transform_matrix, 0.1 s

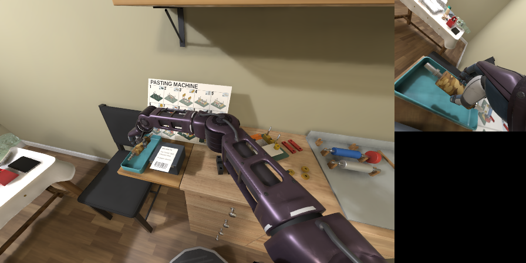R 570 179 69, 1 -1 -100, 48 88 0, 29, tips 11 16 105, 19 58 105, 5 58 105, -9 36 47, -19 35 43. Base. Camera 134 -14 524, 72 -12 -68, -16 -99 0
matrix: -0.880 0.476 0.014 0.570 0.476 0.880 -0.008 0.179 -0.016 0.000 -1.000 0.069; gripper: 0.029; thumb: 0.011 0.016 0.105; index: 0.019 0.058 0.105; middle: 0.005 0.058 0.105; ring: -0.009 0.036 0.047; little: -0.019 0.035 0.043
base: 0.000 0.000 0.000

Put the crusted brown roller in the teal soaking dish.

matrix: -0.883 0.469 0.014 0.569 0.468 0.883 -0.007 0.179 -0.015 0.001 -1.000 0.048; gripper: 0.014; thumb: 0.016 0.054 0.089; index: 0.018 0.041 0.099; middle: 0.004 0.041 0.098; little: -0.018 0.035 0.043
